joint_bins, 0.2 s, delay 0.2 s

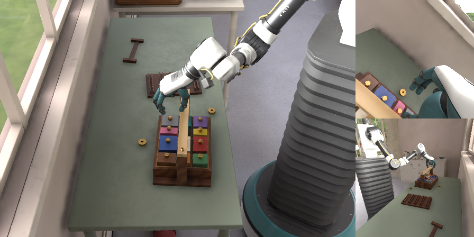R joints 14 27 102 -4 -93 53, 461 -453 199, 1 -3 -100, 57 -82 3, 42, tips 15 18 124, 24 75 126, 6 75 125, -10 40 66, -21 39 60. Torso joints 427. Base. Camera 1230 3 1030, -62 -35 -70, -49 87 0

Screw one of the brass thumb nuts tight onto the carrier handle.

125 144 110 156 161 105 111 128 128 128 128 128 128 128 128 128 128 128 128 128 128 128 128 128 128 128
